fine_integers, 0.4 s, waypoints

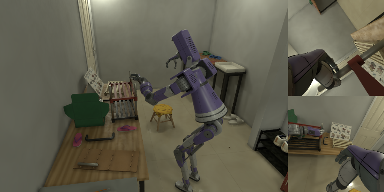R 473 -349 370, -8 29 -95, 95 32 1, 71, tips 15 4 125, 21 89 125, 4 90 125, -12 90 121. L 753 5 293, 97 26 0, -26 97 5, 18, tips 12 -28 124, 21 -62 126, 1 -62 126, -13 -61 121. Base. Camera -480 1365 955, 55 -71 -43, -79 -61 -1
47290,-34899,36965,-16856,-23419,-2774,7089,1456,363,12462,2091,8949,12544,404,8954,12541,-1244,9014,12132,75308,506,29292,-1687,15678,2395,1840,1224,-2837,12414,2054,-6188,12633,137,-6166,12601,-1290,-6103,12106,0,0,0

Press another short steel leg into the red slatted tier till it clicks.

47305,-34912,36961,-16854,-23420,-2776,7095,1462,307,12462,2095,8950,12546,373,9024,12540,-1221,9041,12133,74506,300,29758,-1679,15675,2395,3328,1439,-2185,12393,2053,-7011,12514,188,-6923,12502,-1292,-7000,12107,3,11,1
